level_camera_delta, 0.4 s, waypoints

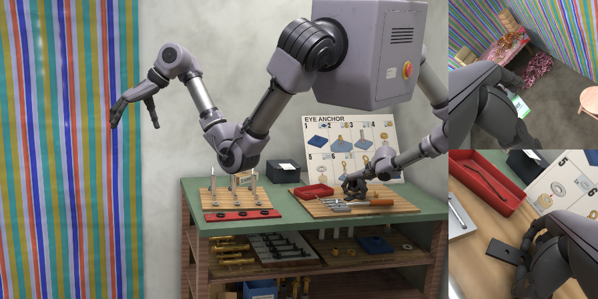R 525 695 1767, -3 100 3, -54 -4 84, 12, tips 16 27 108, 23 65 110, 5 44 74, -11 40 66, -27 38 59. L -243 322 1350, -4 100 3, 100 4 7, 96, tips 15 12 123, 26 -105 124, 5 -106 125, -16 -106 122, -40 -102 103. Base. Camera 704, 1 28 96, 100 -3 0

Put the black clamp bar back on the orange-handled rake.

R499501501500500500488t501510497i499489495m500500496r500500497l500500497 L500500500 B500500500
